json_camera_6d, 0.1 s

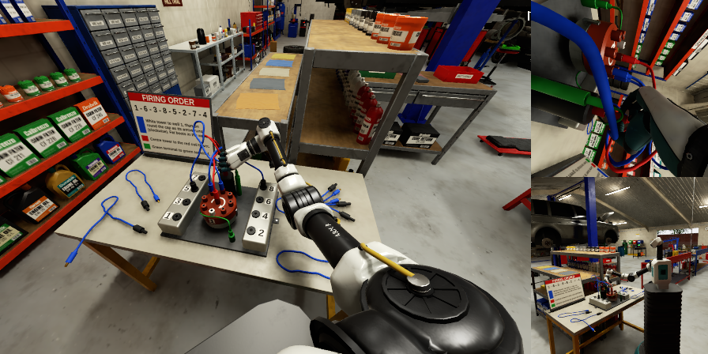R -179 -51 739, -82 10 56, -40 60 -69, 2, tips 16 34 105, 19 59 108, 7 45 63, -10 43 56, -22 42 51. Base. Head -30 42. Camera 652, 1 -72 -69
{"arm": {"position": [-0.179, -0.051, 0.739], "rotation": [0.406, 0.792, 0.455, -0.404, 0.602, -0.689], "gripper": 0.002, "thumb": [0.016, 0.034, 0.105], "index": [0.019, 0.059, 0.108], "middle": [0.007, 0.045, 0.063], "ring": [-0.010, 0.043, 0.056], "little": [-0.022, 0.042, 0.051]}, "base": [0.000, 0.000, 0.000], "head": [-0.523, 0.735]}

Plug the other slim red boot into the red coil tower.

{"arm": {"position": [-0.178, -0.048, 0.743], "rotation": [0.409, 0.793, 0.452, -0.405, 0.602, -0.688], "gripper": 0.000, "thumb": [0.021, 0.058, 0.091], "index": [0.023, 0.036, 0.091], "middle": [0.007, 0.045, 0.063], "ring": [-0.010, 0.043, 0.055], "little": [-0.021, 0.041, 0.051]}, "base": [0.000, 0.000, 0.000], "head": [-0.522, 0.735]}
